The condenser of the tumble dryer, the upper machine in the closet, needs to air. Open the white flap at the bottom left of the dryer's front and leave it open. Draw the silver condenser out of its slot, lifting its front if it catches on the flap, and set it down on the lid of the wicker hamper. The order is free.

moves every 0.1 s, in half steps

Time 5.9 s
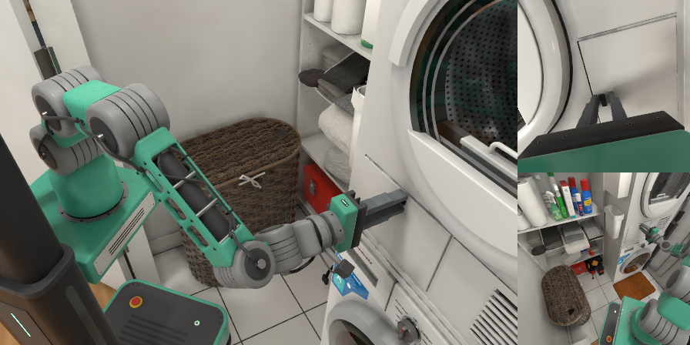C542 R568643387591500542500600500024e447590380

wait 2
R500500500500500500476
hold
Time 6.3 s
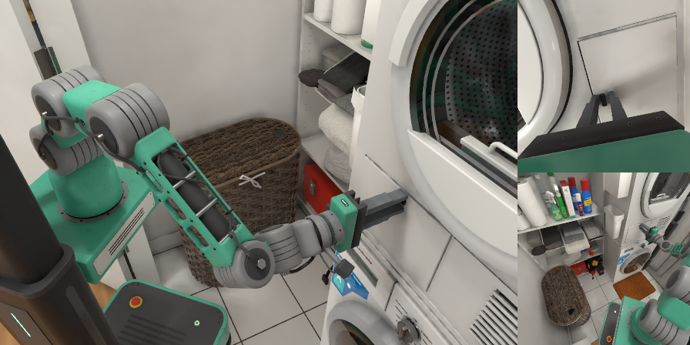C542 R568643387591500542500600500024e447590380

hold
hold
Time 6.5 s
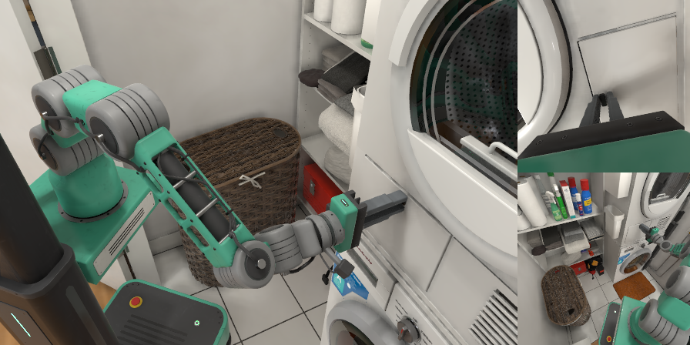C542 R568643387591500542500600500014e447590380

hold
hold
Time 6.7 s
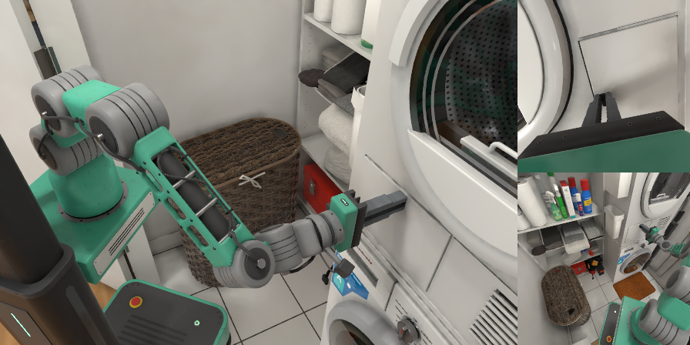C542 R568643387591500542500600500011e447590380

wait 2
R495504499
R491504496502500499500
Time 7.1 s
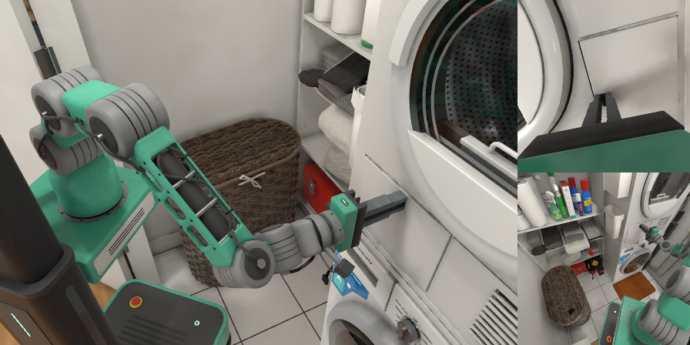C542 R568643387591499542501600500011e447590380

R482504492501500497500
R476504491501500497500
